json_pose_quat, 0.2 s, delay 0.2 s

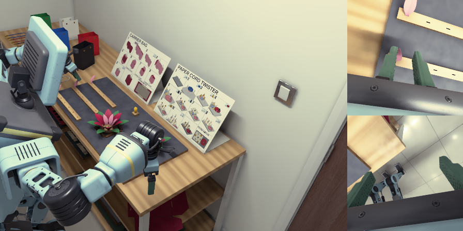R 420 -471 207, 0 0 -100, -35 -94 0, 110. L 510 457 102, 41 4 -91, 13 -99 1, 27. Base. Camera 14 -1089 1062, 50 62 -61, 82 -57 9
{"right": {"position": [0.420, -0.471, 0.207], "rotation": [0.000, -0.984, 0.176, -0.001], "gripper": 0.110}, "left": {"position": [0.510, 0.457, 0.102], "rotation": [0.007, -0.975, -0.065, -0.213], "gripper": 0.027}, "base": [0.000, 0.000, 0.000]}

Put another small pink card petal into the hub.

{"right": {"position": [0.420, -0.471, 0.208]}, "left": {"position": [0.510, 0.467, 0.092], "rotation": [0.003, -0.976, -0.038, -0.214]}}
